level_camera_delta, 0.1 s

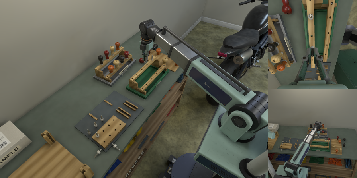R 73 687 915, -1 100 -1, 82 0 -58, 7. Base. Camera 1732, -1 74 68, 100 1 0

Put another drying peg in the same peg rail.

R517515527501500500493 B500500500
